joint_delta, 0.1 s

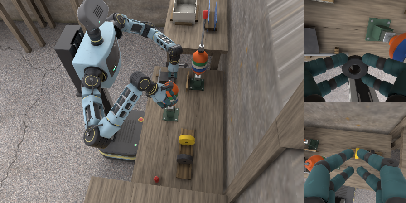R joints 73 72 -40 125 -94 92 -48, 465 -255 1169, 54 17 -83, 16 -98 -9, 4, tips 19 -10 131, 19 10 131, -19 10 131, -19 -10 131. L joints 35 40 -49 105 -119 95 -36, 417 150 839, -9 -16 -98, 10 -98 15, 20, tips 19 17 109, 19 -18 108, -19 -18 109, -19 18 108. Torso joints 714. Base. Camera 556 -884 2125, -16 53 -83, 98 16 -8

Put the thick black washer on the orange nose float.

Rt500500500i500500500m500500500r500500500 L580477516504578574442485t500498499i500503498m500503499r500496498
